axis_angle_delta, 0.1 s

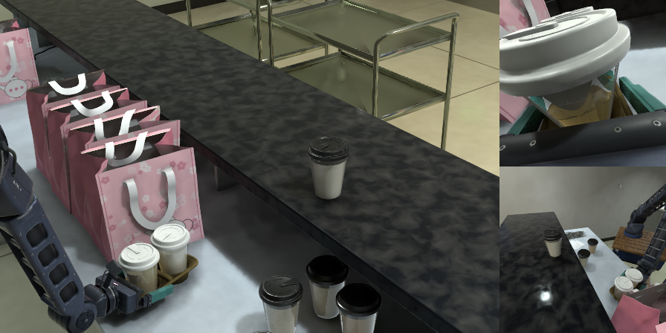R 133 699 857, 45 86 -24, 89 -46 0, 110. Camera 698 -558 1884, -21 85 -48, 98 21 -5

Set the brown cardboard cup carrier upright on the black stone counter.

position: 0.0 0.1 0.0; gripper: 7.0
